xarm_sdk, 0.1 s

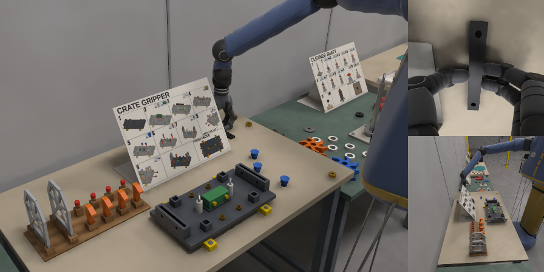R 857 -427 1, 1 1 -100, -26 -97 -2, 19, tips 0 -22 157, 15 20 158, -15 19 158. Base. Camera 36 977 919, 47 -73 -50, -84 -55 1
arm.set_servo_cartesian([857.0, -427.3, 0.7, -179.1, -0.2, -15.1])
arm.set_gripper_position(106)
arm.move_thumb(0.0, -22.0, 157.0)
arm.move_index(15.2, 19.6, 158.4)
arm.move_middle(-15.2, 19.5, 158.4)
base.move(0.0, 0.0, 0.0)

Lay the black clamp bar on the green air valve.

arm.set_servo_cartesian([856.5, -427.3, -3.9, -179.1, -0.1, -15.1])
arm.set_gripper_position(24)
arm.move_thumb(0.0, -17.3, 155.3)
arm.move_index(15.2, 15.6, 157.3)
arm.move_middle(-15.2, 15.5, 158.4)
